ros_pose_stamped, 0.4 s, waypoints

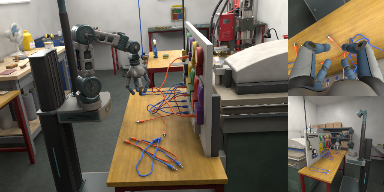R 372 -5 991, 6 -2 -100, 95 32 5, 50, tips 0 -34 158, 35 0 157, 0 34 158, -35 0 158. Base. Camera 522 -1462 1522, -8 93 -36, 100 6 -7
pose: {position: {x: 0.3720, y: -0.0052, z: 0.9914}, orientation: {x: 0.584, y: 0.811, z: 0.009, w: 0.033}}
gripper: {position: 0.0496}
thumb: {thumb_x: 0.0000, thumb_y: -0.0345, thumb_z: 0.1578}
index: {index_x: 0.0348, index_y: 0.0000, index_z: 0.1574}
middle: {middle_x: 0.0000, middle_y: 0.0342, middle_z: 0.1575}
ring: {ring_x: -0.0345, ring_y: 0.0000, ring_z: 0.1576}
base: {forward: 0.0000, left: 0.0000, turn_left: 0.000}

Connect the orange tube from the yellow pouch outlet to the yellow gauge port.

pose: {position: {x: 0.3612, y: 0.0092, z: 0.9764}, orientation: {x: 0.381, y: 0.923, z: -0.046, w: -0.043}}
gripper: {position: 0.0502}
thumb: {thumb_x: 0.0000, thumb_y: -0.0342, thumb_z: 0.1569}
index: {index_x: 0.0352, index_y: 0.0000, index_z: 0.1582}
middle: {middle_x: 0.0000, middle_y: 0.0342, middle_z: 0.1573}
ring: {ring_x: -0.0348, ring_y: 0.0000, ring_z: 0.1577}
base: {forward: 0.0006, left: 0.0000, turn_left: 0.001}
